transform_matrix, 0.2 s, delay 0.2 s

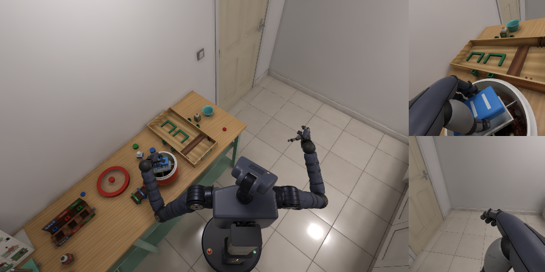R 571 -424 234, 56 37 -74, 65 -75 12, 96, tips 15 -26 115, 21 120 115, 4 120 117, -12 120 113, -28 117 92. L 381 501 194, 5 -20 -98, -99 -17 -2, 51, tips 17 -21 127, 24 -88 128, 2 -87 130, -17 -86 124, -30 -95 107. Base. Camera -266 128 1501, 55 5 -84, 2 -100 -5
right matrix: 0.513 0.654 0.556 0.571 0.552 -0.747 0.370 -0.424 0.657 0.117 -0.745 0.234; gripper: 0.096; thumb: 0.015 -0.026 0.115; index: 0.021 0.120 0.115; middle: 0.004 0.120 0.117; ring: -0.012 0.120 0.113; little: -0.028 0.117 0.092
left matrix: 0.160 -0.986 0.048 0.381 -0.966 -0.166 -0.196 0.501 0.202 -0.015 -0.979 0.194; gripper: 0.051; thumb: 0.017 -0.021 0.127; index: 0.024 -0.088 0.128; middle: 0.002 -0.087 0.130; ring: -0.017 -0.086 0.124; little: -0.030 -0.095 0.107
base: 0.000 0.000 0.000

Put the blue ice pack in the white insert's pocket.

right matrix: 0.513 0.654 0.556 0.571 0.552 -0.747 0.370 -0.424 0.657 0.117 -0.744 0.234; index: 0.021 0.119 0.116; ring: -0.013 0.120 0.113
left matrix: 0.146 -0.988 0.046 0.381 -0.970 -0.153 -0.189 0.501 0.194 -0.017 -0.981 0.158; gripper: 0.036; thumb: 0.015 -0.038 0.124; index: 0.024 -0.083 0.128; middle: 0.003 -0.081 0.130; ring: -0.018 -0.079 0.124; little: -0.028 -0.096 0.107
